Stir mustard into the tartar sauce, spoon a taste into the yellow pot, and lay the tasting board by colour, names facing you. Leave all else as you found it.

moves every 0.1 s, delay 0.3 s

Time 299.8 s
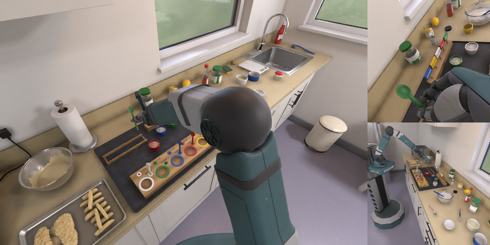C545 R450633391415548521547550573004t515538625i524556626m507557626e521544296 E498544

R528517483515504509500
R523525474514502508500
R521529469513501508500
R520531466513501508500
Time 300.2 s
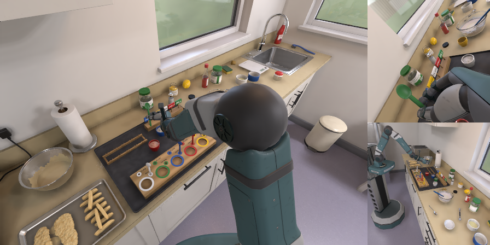C545 R465633393412528539547539579004t515538625i524556626m507557626e525543297 E498544

R518531466513501508500
R517531468512500507500
R515530471510500507500
R511528478508500505500
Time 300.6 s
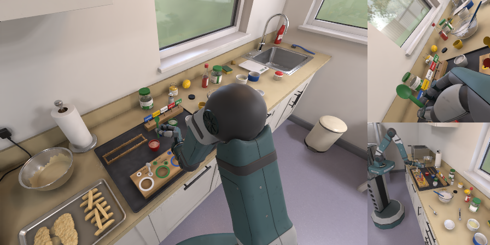C545 R475643381411510545546529584004t515538625i524556626m507557626e521549306 E498544

R507527485505500503500
R504525491
R503524493
R502521495
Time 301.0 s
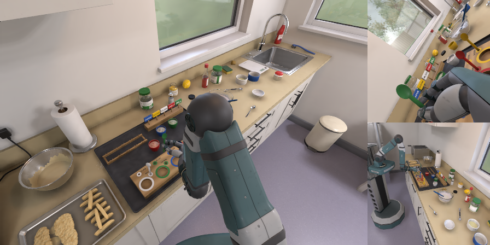C545 R481654369411496546544520587004t515538625i524556626m507557626e514565320 E498544

R502517497
R501510498
hold
hold
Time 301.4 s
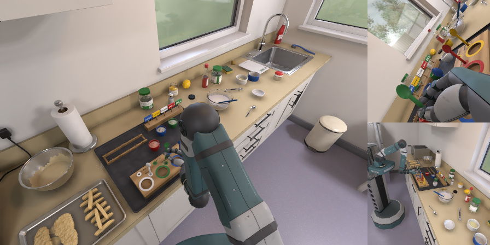C545 R483664366411494546544519588004t515538625i524556626m507557626e511577328 E498544

hold
R499501499503500497500
R497502498506499495500
R496504497508499493500
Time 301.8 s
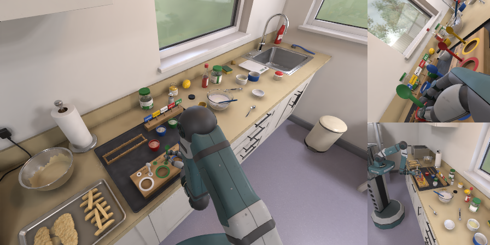C545 R483666366411494546544519588004t515538625i524556626m507557626e510579329 E498544

R496504497509499492500
R497505497506499494500
R499506499
R500507500
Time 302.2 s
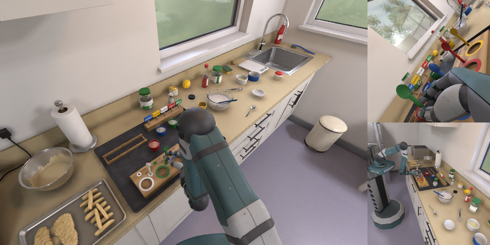C545 R482667365410496544544510589004t515538625i524556626m507557626e509582330 E498544

R500507500
R500504500
hold
hold
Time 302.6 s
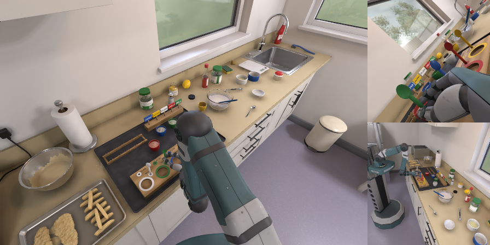C545 R482670364410499544544503590004t515538625i524556626m507557626e508586331 E498544

R501502500
R500504500
R500505500
R500506500
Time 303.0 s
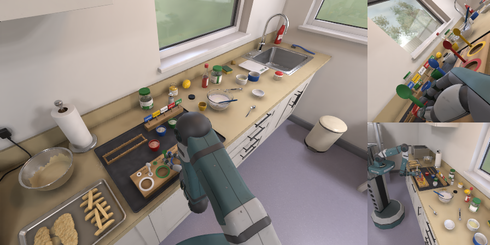C545 R481671364410499543543503590004t515538625i524556626m507557626e508587331 E498544

hold
hold
hold
Rt500504499i500498499m500498499
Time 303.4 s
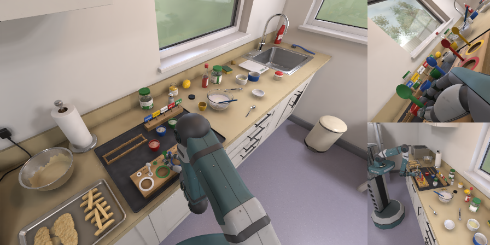C545 R481673364410499543543503590004t515538625i524556626m507557626e507589332 E498544

Rt500501500i500499500m500499500
Rt500498500i500502500m500502500
Rt500496500i500504500m500504500
Rt500492499i500507499m500508499
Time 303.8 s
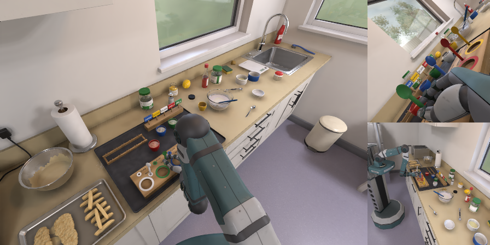C545 R481673364410499544543503590004t515538625i524557626m507557626e507589332 E498544

Rt500494499i500505499m500505499
Rt500497500m499501500
Ri499500500
R501500499t500501500
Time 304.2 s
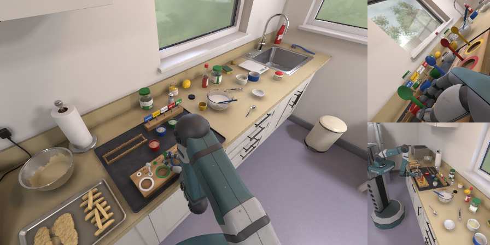C545 R481673364410499544543503590012t515534625i524560626m507561625e507589332 E498544

R503500498498501499500
R507499498495501497500
R510497497492502495500
R511494499487502492500
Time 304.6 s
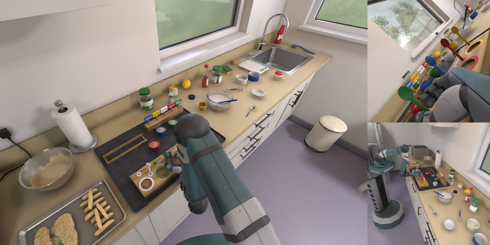C545 R482673364410499544543503590017t515531625i524563625m506562625e507589332 E498544

R511492502480502488500
R511488504475502485500
R511484505473502483500
R509476504472501484500
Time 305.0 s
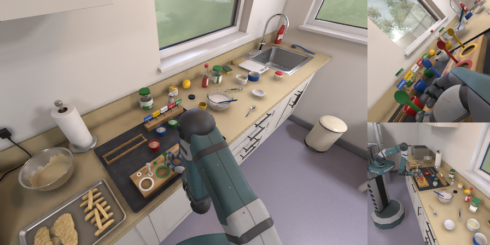C545 R485673363411510545546510588016t515531625i523562625m506562625e511581330 E498544

R505466501472501487500
R501456498476501490500
R496449498482500493500
R493446499488497493500
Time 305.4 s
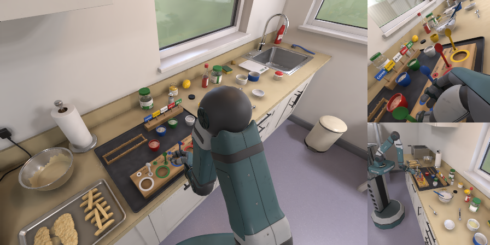C545 R489667365418543537552531579016t515531625i523562625m506562625e523551309 E498544

R493445500494494492500
R491448499499489491500
R484453498503484490500
R474463498505479488500
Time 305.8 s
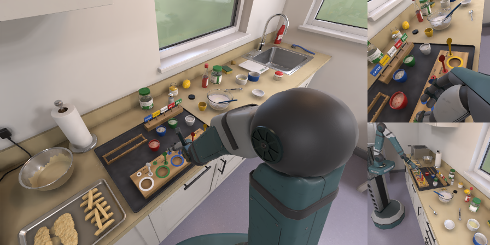C545 R488648364424560523556544570016t515531625i523562625m506562625e535536281 E498544

R465474497506474486500
R462484497507472485500
R465491497508471485500
R469495496509471485500
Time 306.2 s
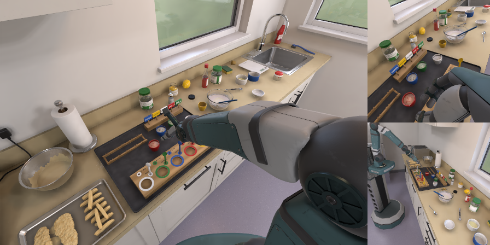C545 R482629363430570510546535582016t515531625i523562625m506562625e540533268 E498544

R471497496509471485500
R472498496509471485500
R473499496509471485500
R472499495510471486500
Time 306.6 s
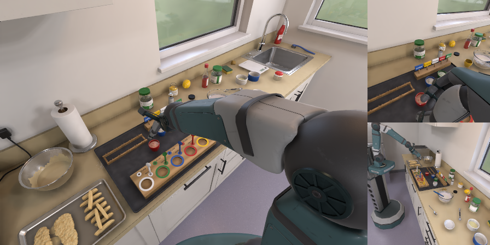C545 R470625362447584493515518597016t515531625i523562625m506562625e537534271 E498544

R470499494510471486500
R467500493510471487500
R462500493510471487500
R463500493510473488500
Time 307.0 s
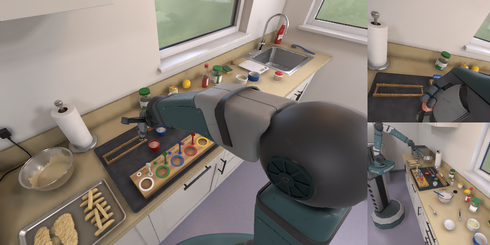C545 R460625360471595488477505597016t515531625i523562625m506562625e533535276 E498544

R470500494509476490500
R481500495507483493500
R491499496
R497499498501498500500
